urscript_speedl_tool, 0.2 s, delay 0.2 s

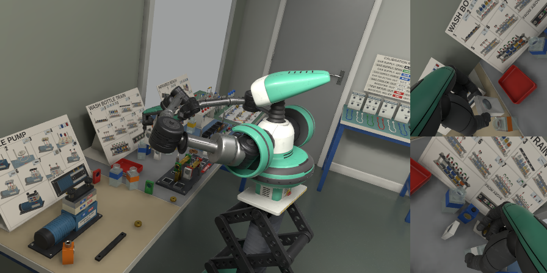R -65 752 1560, 1 100 1, -94 1 35, 28, tips 15 17 124, 15 76 125, 6 43 74, -10 40 66, -21 40 59. L -137 638 1343, -12 97 -21, 88 1 -47, 17, tips 15 -24 124, 15 -67 125, 6 -45 63, -10 -42 56, -22 -41 51. Base. Camera 882, 7 42 91, 99 -17 0

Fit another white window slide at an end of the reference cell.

speedl(in_tool([0.023, 0.023, 0.095, 0.00, 0.00, 0.00]), a=5) # right
rq_move(182) # right
set_thumb([0.000, 0.000, 0.000]) # right
set_index([0.000, 0.000, 0.000]) # right
set_middle([0.000, 0.000, 0.000]) # right
set_ring([0.000, 0.000, 0.000]) # right
set_little([0.000, 0.000, 0.000]) # right
speedl(in_tool([0.000, 0.002, 0.000, 0.00, 0.00, 0.00]), a=5) # left
rq_move(251) # left
set_thumb([0.000, 0.000, 0.000]) # left
set_index([0.000, 0.000, 0.000]) # left
set_middle([0.000, 0.000, 0.000]) # left
set_ring([0.000, 0.000, 0.000]) # left
set_little([0.000, 0.000, 0.000]) # left
set_base([0.000, 0.000, 0.00])
